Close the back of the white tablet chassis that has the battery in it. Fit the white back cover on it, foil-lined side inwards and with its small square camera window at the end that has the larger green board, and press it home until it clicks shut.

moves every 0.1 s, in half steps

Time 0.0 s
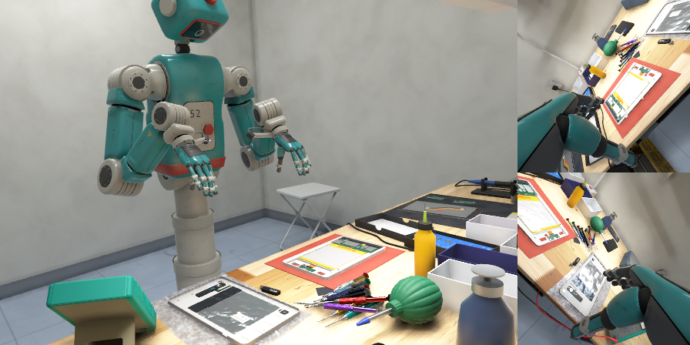C510 R470541444500600500567500425063t510492581i514569582m503570583r492570580l481569568e419538473 L517543488500600500434500575063t510508581i514431582m503430583r492430580l481431568e496539544

R498498502 L498500502
Rm500499500
Ri499500500m500487499r500493501l500499501
Rt500500499i497500499m500471490r500472496l501484505
Rt500499498i497500498m501464475r501461481l504464497
Rt500500498i497500498m502474472r502467465l505460478
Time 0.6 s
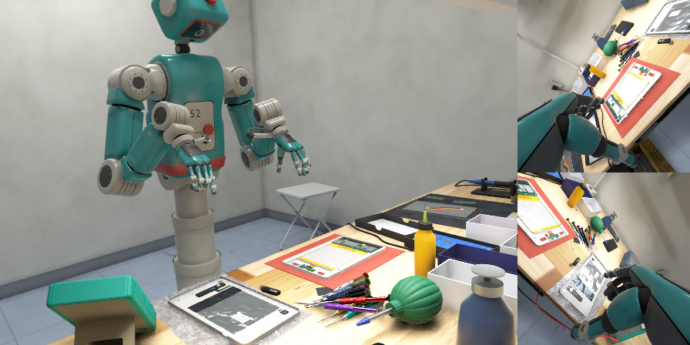C510 R470541444500600500567500425049t510492580i511568582m503535566r492534569l484540570e420538473 L517543488500600500434500575063t510508581i514431582m503430583r492430580l481431568e496539544

Rm501489480r502485469l503475470
Rl501493478
Rm500499495l500500489
Rr500500498l500501495
R496510492500502500500t500506497i500491494
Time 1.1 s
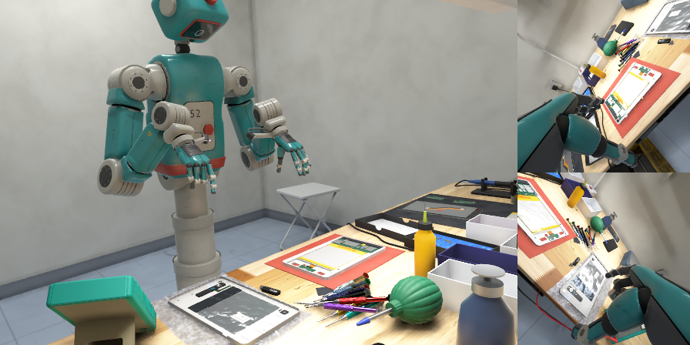C510 R470541444500600500566500425046t510493579i510568580m504529550r494527544l486525540e420538473 L517543488500600500434500575063t510508581i514431582m503430583r492430580l481431568e496539544

R493524478500504500500t500512493i500489493
R486544459500508500500t500511493i500490493
R481564443500512500500t500509495i501491497
R481582441500510500500t500510498i501491499
R484594451498506500500t501512500i501488500
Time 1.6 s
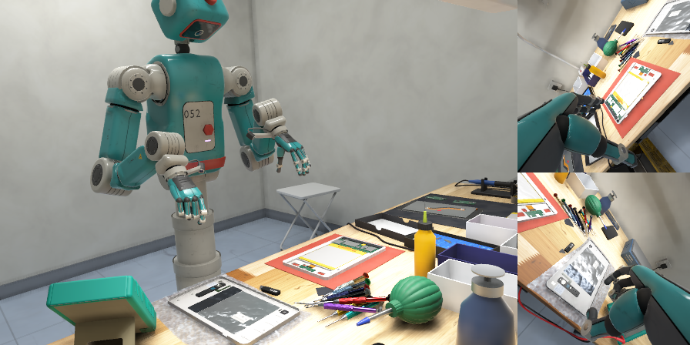C510 R467557431500600500561501420019t510510572i511550573m504528549r494527543l486526539e415537475 L517543488500600500434500575063t510508581i514431582m503430583r492430580l481431568e496539544

R488586467498504500500t501510500i500495500
R493566480i501495500 L500498502
R496538490t500500499i501494498m500500499
R498514498t501508496i503485493m500500498r500500499l500500499
Rt500501500i500500501m500501500r499500500l501500500
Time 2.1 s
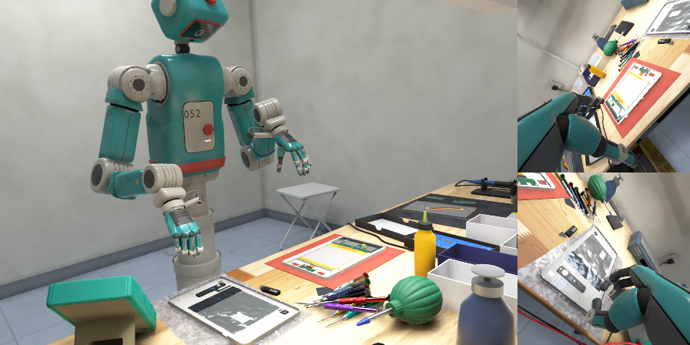C510 R466569427500600500559500420002t511521570i514536569m504529548r494527543l486526539e414537476 L517543488500600500434500575063t510508581i514431582m503430583r492430580l481431568e496539544

Rt501508497i500495498m500500499r500500499
Rt500497502i498507503m500500501r500500501l500500501
hold
Ri499506502
hold
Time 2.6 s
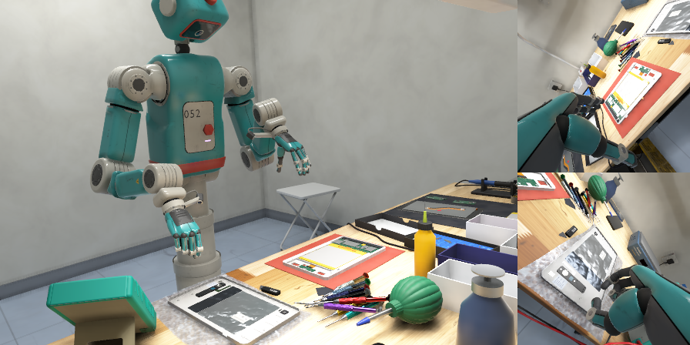C510 R466569427500600500560500420007t511519572i511543573m504529549r494527544l486526540e414537476 L517543488500600500434500575063t510508581i514431582m503430583r492430580l481431568e496539544

R498498502
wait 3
R500504502 L498506502
R500518502e502518498 L498518502e496520496
R498530502e502534498 L498530502e494536490
R498530502e500536496 L500530500e493540488
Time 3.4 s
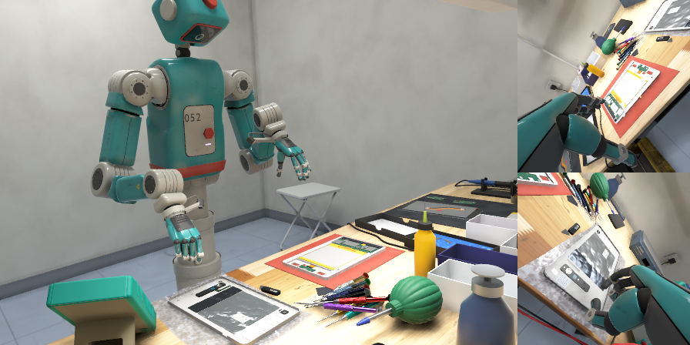C510 R465573427499600500560500420008t511518572i511544573m504529549r494527544l486526540e414541476 L516546488500600500434500575063t510508581i514431582m503430583r492430580l481431568e495542544

R500518502e500522496 L500518500e494524490
Re502508498
hold
R498498502
hold
hold
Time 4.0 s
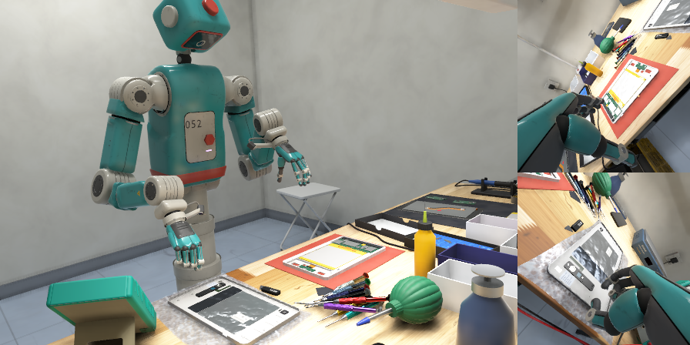C510 R465575427500600500560500420008t511518572i511544573m504529549r494527544l486526540e414544476 L517549488500600500434500575063t510508581i514431582m503430583r492430580l481431568e494545543

R500508500
R500518502500500498500
R498530502
R498540502
R498538502
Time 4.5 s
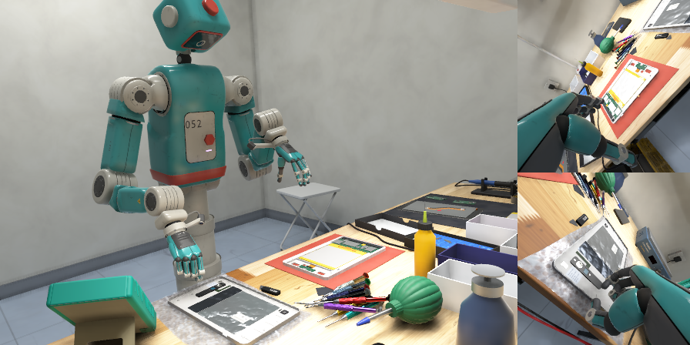C510 R465582427500600500559500420008t511518572i511544573m504529549r494527544l486526540e414544477 L517549488500600500434500575063t510508581i514431582m503430583r492430580l481431568e494545543

R500530502
R500518502502500500500
R500510502
R498504502500500500500
hold
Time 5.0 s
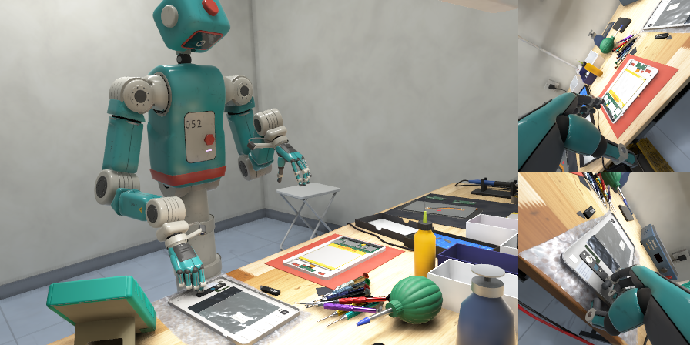C510 R466586427501600500559500420008t511518572i511543572m504529549r494527544l486526540e415544477 L517549488500600500434500575063t510508581i514431582m503430583r492430580l481431568e494545543

Ri500500502
hold
Rt500506500i500496502
Rt500505500i500496501
Rt500504500i500496501
Rt500501500i501496501
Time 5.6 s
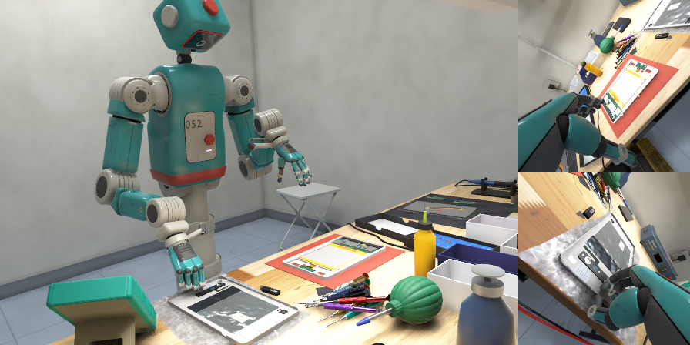C510 R466586427501600500559500420001t511522572i512539572m504529549r494527544l486526540e415544477 L517549488500600500434500575063t510508581i514431582m503430583r492430580l481431568e494545543

Rt500497500i500496501
Ri500496501
Ri500496501
Ri500497500
Ri500497500
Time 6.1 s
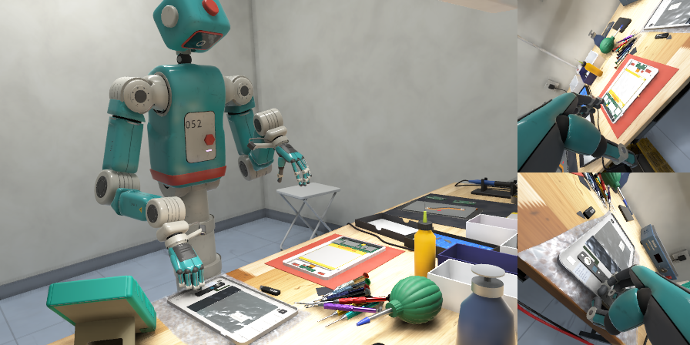C510 R466586427501600500559500420001t511520572i513532572m504529549r494527544l486526540e415544477 L517549488500600500434500575063t510508581i514431582m503430583r492430580l481431568e494545543

Ri501497500
R498502502t500504499i500499500
Rt501508498i501496498m500500498r500500498l500500498
Rt500509498l501500498
R498498502m500500498r500500498
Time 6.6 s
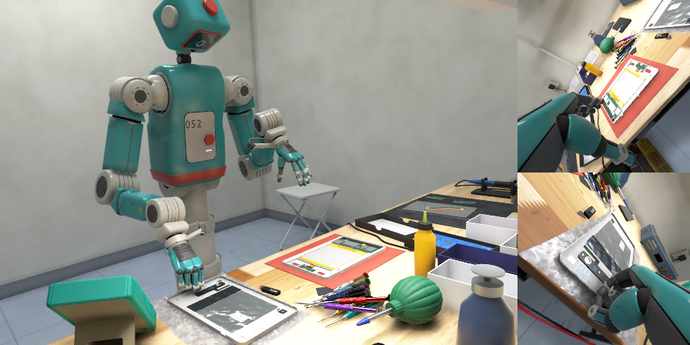C510 R465586427500600500559500420000t511522572i513530571m504529547r494527542l486526538e415544477 L517549488500600500434500575063t510508581i514431582m503430583r492430580l481431568e494545543

R500492502m500500498r500500498l501500498
R498484502t501507497i501496497m500500498
R496472502i501495497m500500498r500500498
R494462504
R492456508m500500498r500500498l500500499
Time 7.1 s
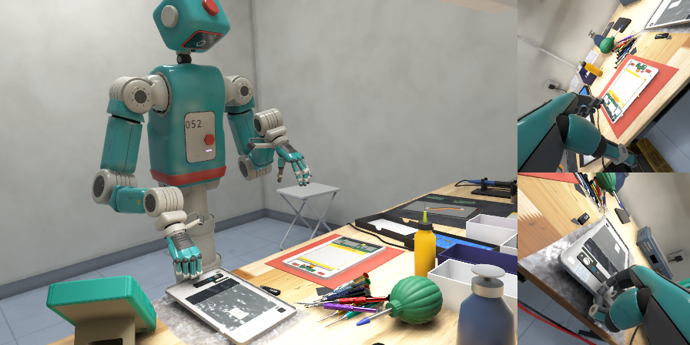C510 R465580427500600500559500420000t511523572i513531572m504529545r494526540l486526536e414544477 L517549488500600500434500575063t510508581i514431582m503430583r492430580l481431568e494545543

R487458515
R479466523500502500500
R470480536
R464492544
R464506542
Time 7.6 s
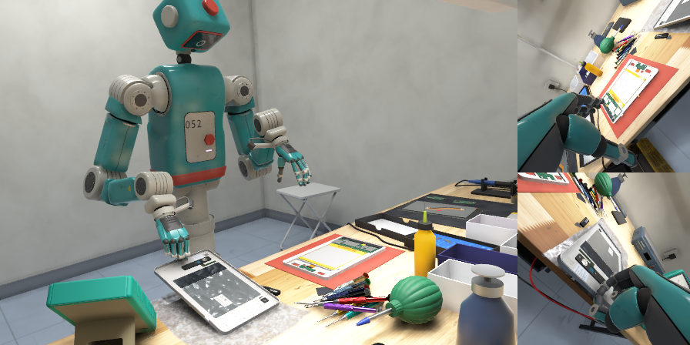C510 R458574435500600500559500419000t511523572i513531572m504529543r494526539l486526535e407542482 L517549488500600500434500575063t510508581i514431582m503430583r492430580l481431568e494545543

R470518536500502500500
R477532527
R483542519
R489542513
R492534510
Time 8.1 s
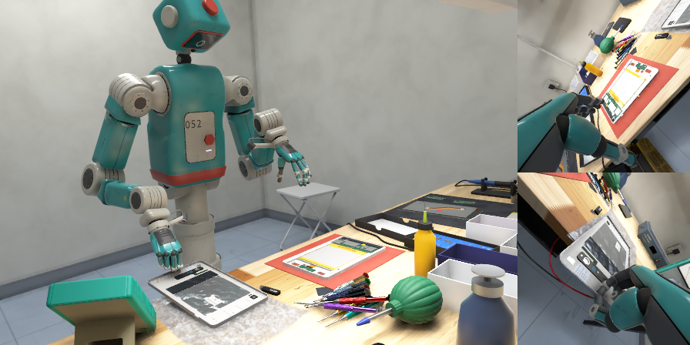C510 R453584441500600501558500419000t511524572i513531572m504529543r494526539l486526535e402541490 L517549488500600500434500575063t510508581i514431582m503430583r492430580l481431568e494545542

R496524506
R498514502
hold
R500500502
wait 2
Rt501505498i501496497r500501500
Rt500502499i500499499r500501500
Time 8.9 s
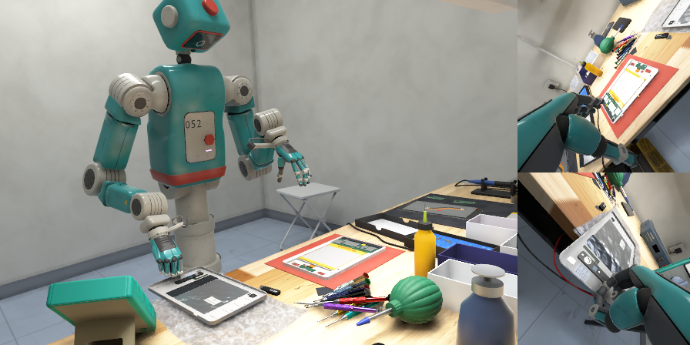C510 R453586441500600501558500419000t511523572i513531572m504529543r494527539l486526535e403541490 L517549488500600500434500575063t510508581i514431582m503430583r492430580l481431568e494545542

Rt500499500i500501500r500499500
Rt500497500i500503501r500499500
Rt500495500i499505501
Rt500491500i499514501m500499502r500500502l500500501
Rt500496500i498515500m500500504l500499502
Rt501500500i498513500m500500504l500500502
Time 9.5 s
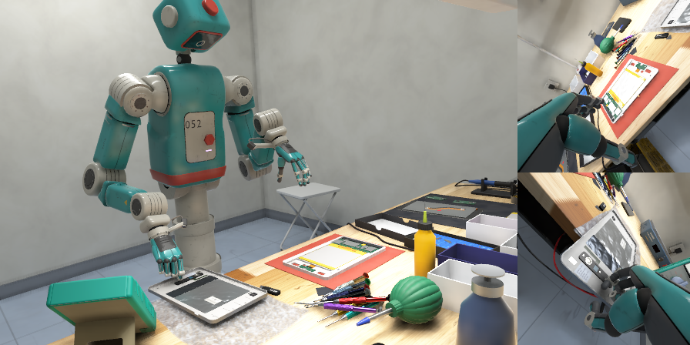C510 R453586441500600501558500419011t511516573i511545572m504528546r494526540l486525537e403541490 L517549488500600500434500575063t510508581i514431582m503430583r492430580l481431568e494545542

Ri498508499m500501503r500500501l500500502
R498492502498500498500i499505500m500500502r500500501l500500502
R498484502494500496500i500502500r500500501
R496474504492500492500i500499501r500500501
R496468504492500490500i501495501r500500501
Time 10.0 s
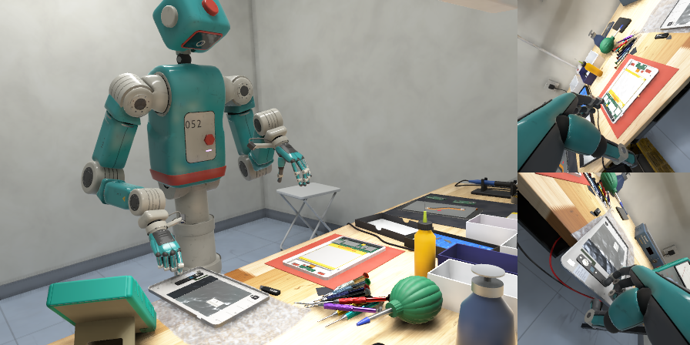C510 R453582441504600496558495419011t512518572i511549573m504528549r494526542l486525539e401540492 L517549488500600500434500575063t510508581i514431582m503430583r492430580l481431568e494545542

R496472504492500492500i501494501
R498480504494500494500r500501501
R498488502i500498500
hold
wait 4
Rt500498502i500503503m500500503r500499501
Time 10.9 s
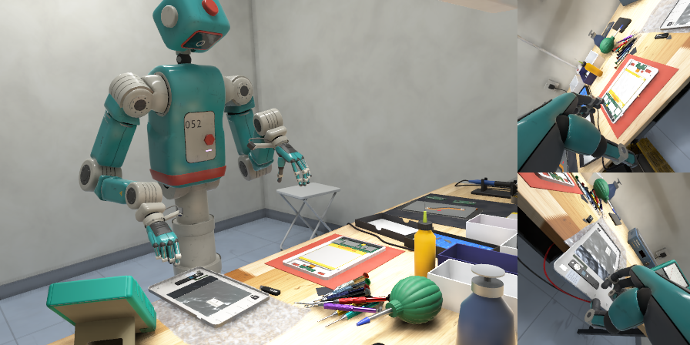C510 R452579441508599493558490419009t512518572i511544573m504528549r494527543l486525539e399539494 L517549488500600500434500575063t510508581i514431582m503430583r492430580l481431568e494545542

Rt500492508i500510509m499503515r499499509l501499504
Rt499482509i501519509m499518528r499505525l500501518
Rt499478506i502519505m499534529r498530535l498517530
Ri501513500m499536517r499541526l495540525
Rt499491499i502506499m499523505l496540510
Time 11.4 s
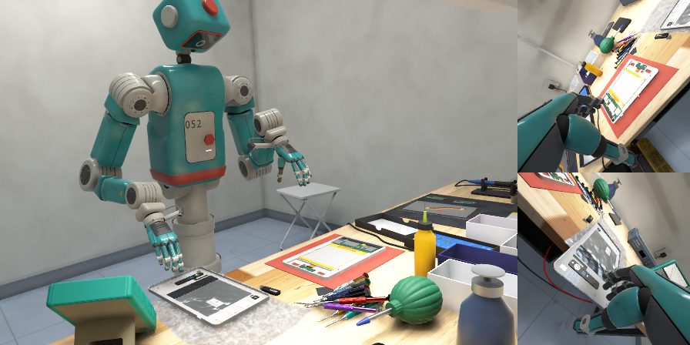C510 R452579441508599493558490419057t511496582i513568583m503558583r492551580l484542571e399539494 L517549488500600500434500575063t510508581i514431582m503430583r492430580l481431568e494545542

Rm500512500r499519500l498523498
Rr500508499l499509496
R498500502498500500500t500506501i500496501m500493500r500495499l500495502
R496500504492494492500t500514501i500489501m500488500r500489500l499489502
R494502504483484485500t500513500i500488500m500488500r500488500l500489502
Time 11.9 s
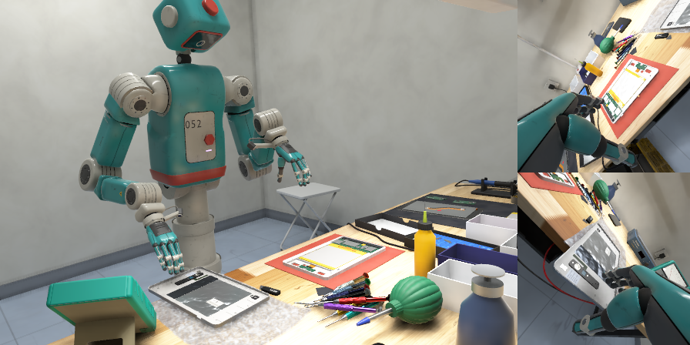C510 R452579441510599491559487420054t510499583i514564583m503562583r492562580l482559572e399539494 L517549488500600500434500575063t510508581i514431582m503430583r492430580l481431568e494545542

R490504504473474475500t500510500i500491500m500489500r500489500l500495500
R488504505464468468500t500503500i500492500m500495500r500495500l500499500
R488508505462468462500t500504500i500496500m500496500r500496500
R490512504462472458500i500496500m500498500
R492516502462478452500t500512498i500495499m500496499
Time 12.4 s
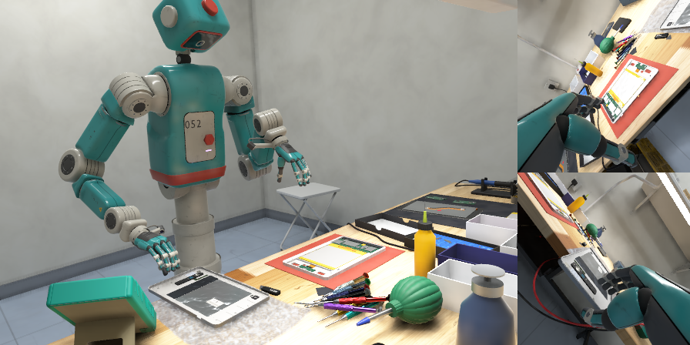C510 R450581442542585469566447447033t510509582i514552583m503552583r492552580l482553572e390532490 L517549488500600500434500575063t510508581i514431582m503430583r492430580l481431568e494545542

R494520504461484448500t500501500i500498500m500499500
R498520502465486448500t500499500i500501500
R502518500468488452500i500502500
R510514494474490461500
R515510487480492469500
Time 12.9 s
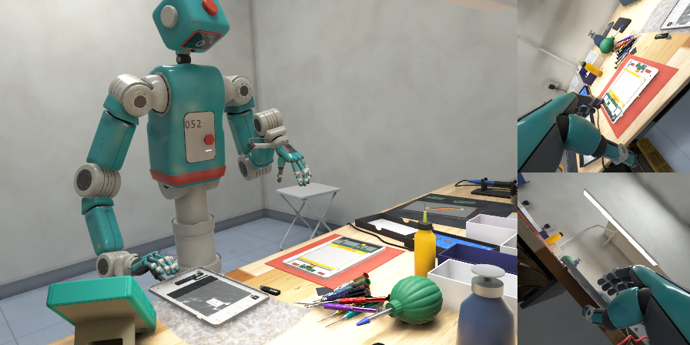C510 R452585440576547455540412475029t510511582i514551583m503551583r492551580l482553572e404541482 L517549488500600500434500575063t510508581i514431582m503430583r492430580l481431568e494545542

R513508487487496477500
R510502492491498484500
R506498498
hold
hold
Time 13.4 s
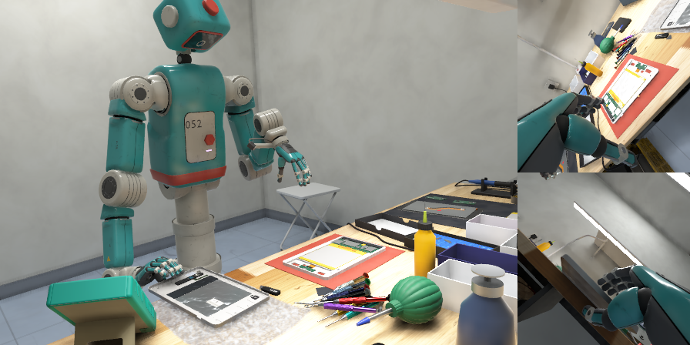C510 R454585438582534454529406483030t510511582i514551583m503551583r492551580l482553572e420544473 L517549488500600500434500575063t510508581i514431582m503430583r492430580l481431568e494545543

hold
hold
hold
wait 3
Rt500505500i500495500m500495500r500495500l500496500
hold
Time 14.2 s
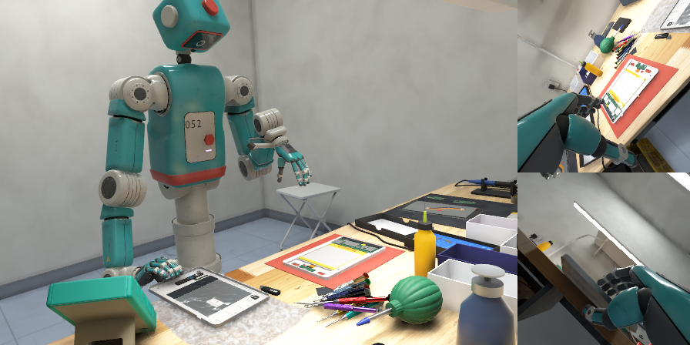C510 R454585438582534454530406483025t510513582i514548583m503548583r492549580l482551572e420544473 L517549488500600500434500575063t510508581i514431582m503430583r492430580l481431568e494545543

Rt500505500i500495500m500495500r500495500
Rt500504500i500495500m500495500r500495500l500496500
Rt500504500i500495500m500495500r500495500l500496500
Rt500504500i500495500m500495500r500495500l500496500
Rt500504500i500495500m500495500r500495500l500495500
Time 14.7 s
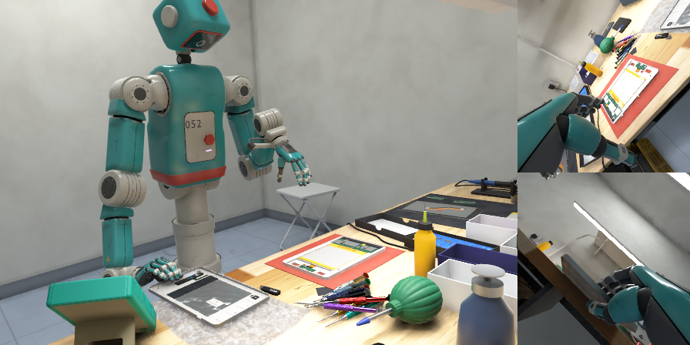C510 R454585438582534454530406483011t510520582i514541583m503540583r492541580l482545572e420544473 L517549488500600500434500575063t510508581i514431582m503430583r492430580l481431568e494545543

Rt500504500i500495500m500495500r500495500l500494500
Rt500504500i500494500m500495500r500494500l500494500
Rt500505500i500494500m500498500r500494500l500494500
Rt500505500i500495499m500500499l500494500
Rt500505500
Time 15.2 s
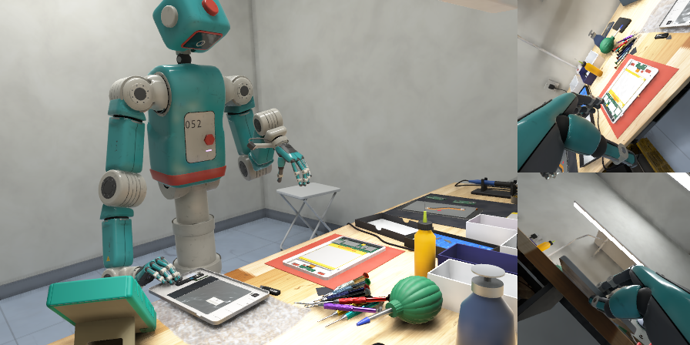C510 R454585438582534454529406483001t510525583i514534583m503537583r492535581l481535573e420544473 L517549488500600500434500575063t510508581i514431582m503430583r492430580l481431568e494545543

Rt500506498i500495498m500497499r500497499l501494500
Rt502515493i499491496m500494498r501496498
Rt503523487i498486493m500492497r501494497
Rt503523487i498486493
R498488502496498492500m501492496e519498489
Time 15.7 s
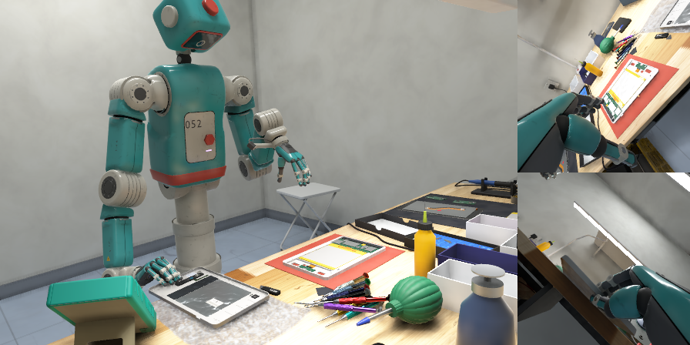C510 R454585438582533454529406484000t510526582i514533583m501536583r491534581l482531573e420544473 L517549488500600500434500575063t510508581i514431582m503430583r492430580l481431568e494545543

R498468502489500479500m502491496e516498491
R504452500488500469500l501499499e485500511
R510446500496498466500m501493497
R514442499502496468500i498486493m500496498
R516440499506496468500
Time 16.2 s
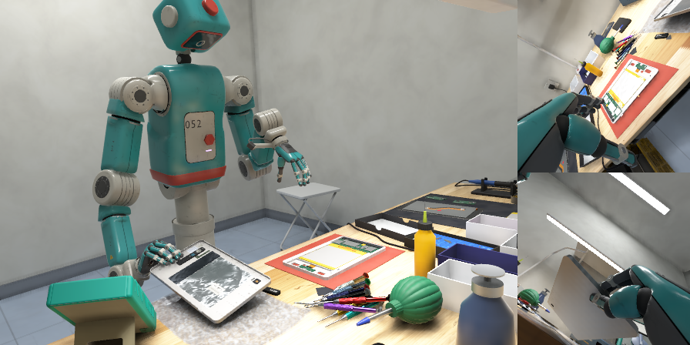C510 R457572437588508454503401488000t511527581i514534583m504532582r492531579l483530572e415544476 L516549488500600500434500575063t510508581i514431582m503430583r492430580l481431568e494545543

R530430497520494463500m499497498r500499500
R548416494536488458500
R560414493550480456500t501521488i498484492
R564422495558476455500
R566436495564474457500
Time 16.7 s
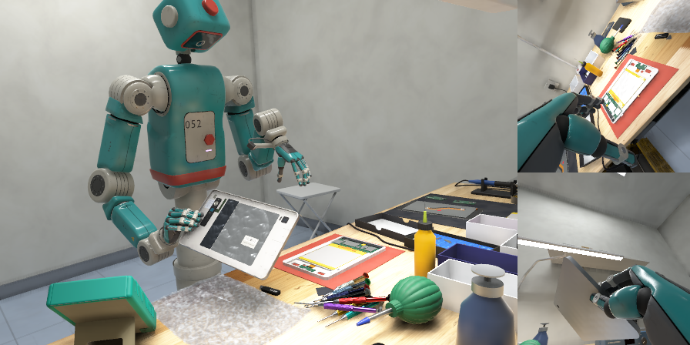C510 R471552436594489467472420447000t511527581i514534583m503533581r492531580l483530572e410544483 L517549488500600500434500575063t510508581i514431582m503430583r492430580l481431568e494545543

R566450495566470461500
R566464497568468467500
R564472497569466473500
R562482499571464477500
R560488501571464481500
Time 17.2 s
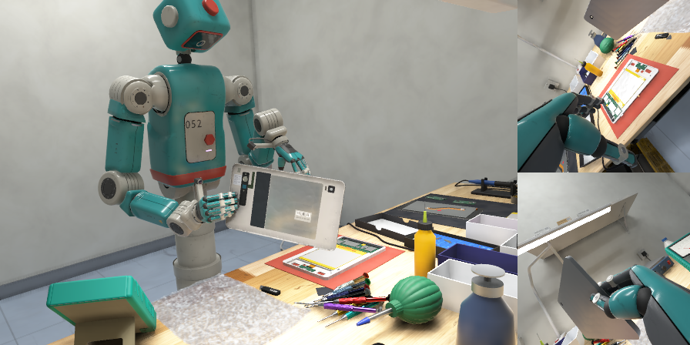C510 R488544435597478486481477404000t511527581i514534583m503532581r492531580l483530572e415545484 L517549488500600500434500575063t510508581i514431582m503430583r492430580l481431568e494545543

R556494503573462486500
R554500503574462490500
R552506505572460494500
R553512509572460498500e563504523
R551520512572460504500e554500501
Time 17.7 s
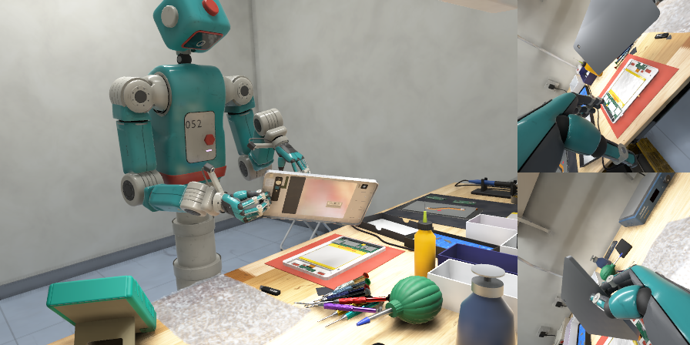C510 R503545437597474505516543411000t511527581i514534583m503533581r492531580l483530572e426547488 L517549488500600500434500575063t510508581i514431582m503430583r492430580l481431568e494545543

R547530512573460510500e532496460
R545542512573460514500e512492427
R543552514573460518500e507484406
R543558514571462525500e517472399
R539562514568464533500t500521488r501497499e538464412 L498498502
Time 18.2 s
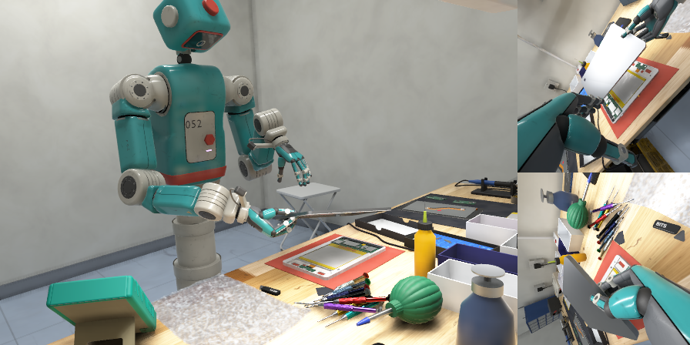C510 R516558441595481525527590466000t511527581i514534583m503533582r491532580l483530572e432543470 L517549488500600500434500575063t510508581i514431582m503430583r492430580l481431568e494545543

R531552511556472531500e551462435
R522536509539480524500e552468461
R512518507523488513500
R504506506
Rt502522488r501495497
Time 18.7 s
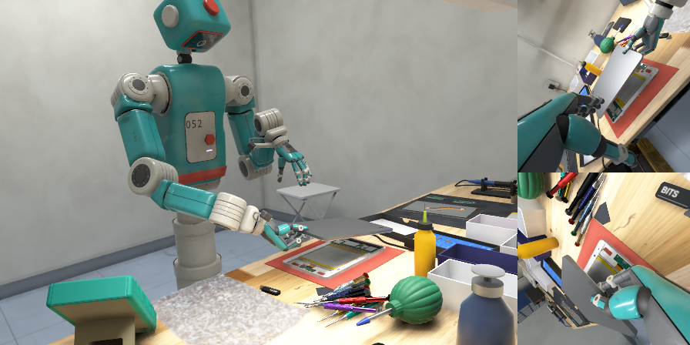C510 R520565442593487533515599494000t510527582i514533583m502533582r492532581l483530572e441537461 L517549488500600500434500575063t510508581i514431582m503430583r492430580l481431568e494545543

hold
hold
hold
hold
R496496502
hold
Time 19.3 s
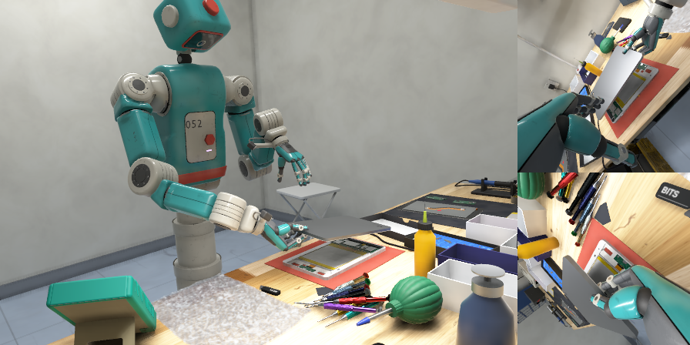C510 R520565442594487533516599493000t510527582i514533583m502533582r492532580l483530572e441537461 L517549488500600500434500575063t510508581i514431582m503430583r492430580l481431568e494545543

hold
hold
R500510504502498504500
R504524504504498508500
R504534502504498508500
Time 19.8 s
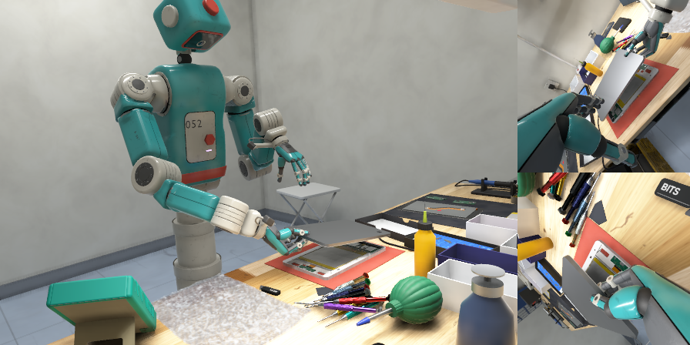C510 R521569442594490534512599495000t510527582i514533583m502533582r492532580l483530572e443536461 L517549488500600500434500575063t510508581i514431582m503430583r492430580l481431568e494545543

R502534502504498506500
R500526504
R498516504
hold
R496500502
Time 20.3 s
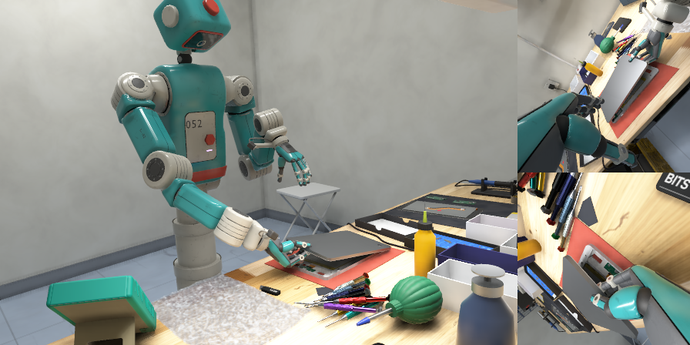C510 R521574442594491534510599497000t510527582i514533583m502533582r492532580l483530572e449534461 L517549488500600500434500575063t510508581i514431582m503430583r492430580l481431568e494545543

hold
hold
hold
hold
hold
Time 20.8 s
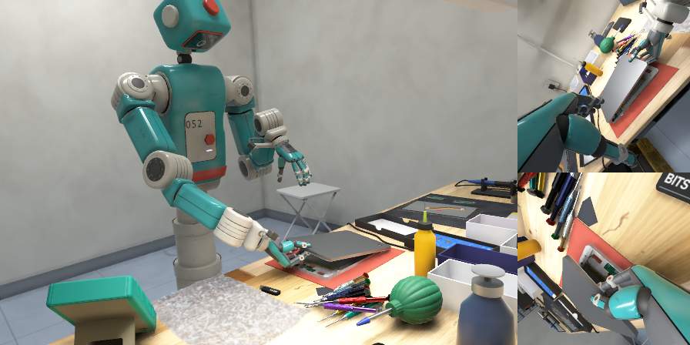C510 R521574442594491534510599497000t510527582i514533583m502533582r492532580l483530572e449534461 L517549488500600500434500575063t510508581i514431582m503430583r492430580l481431568e494545543

R496496502
hold
hold
R494496504500498500500
R494496504500496500500
R492496504502496498500
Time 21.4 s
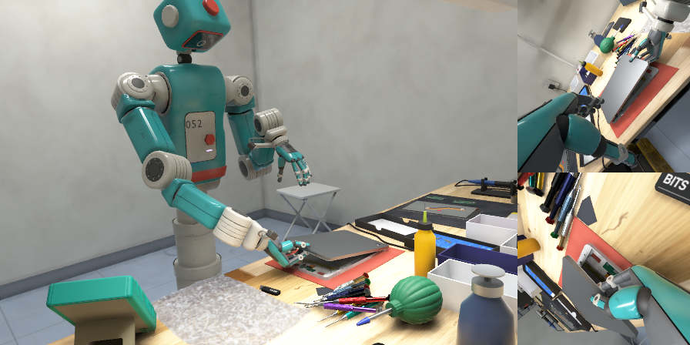C510 R521574443593491536510599497000t510527582i514533583m502533582r492532580l483530572e449534461 L517549488500600500434500575063t510508581i514431582m503430583r492430580l481431568e494545543

R492496502502496498500
R490496500500496500500
R490498498498496504500
R490502498495496512500
R492504498489498521500
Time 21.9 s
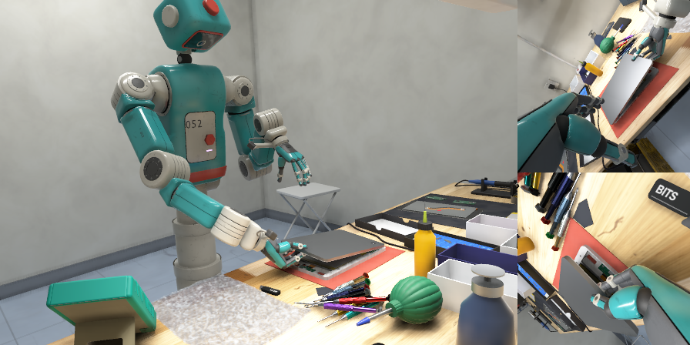C510 R519575442592498539505600495000t510527582i514533583m502533582r492532580l483530572e448533460 L517549488500600500434500575063t510508581i514431582m503430583r492430580l481431568e494545543

R494506498485498529500
R494508500486498533500
R494510500486498535500
R494510500484498533500t501522488m500498499
R496508500485498527500
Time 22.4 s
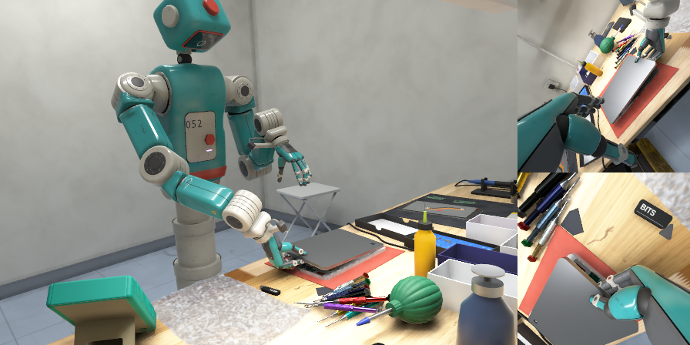C510 R518579442587529539476595482000t511525582i514534583m502532581r492530579l482531572e449532458 L517549488500600500434500575063t510508581i514431582m503430583r492430580l481431568e494545543

R496506500491498520500i498483491m501500500r500499500l502498499
R496502502495498512500
Rm500497498r500501500l503498499
Ri499483491m500497498r500498499
R498498502500500502500
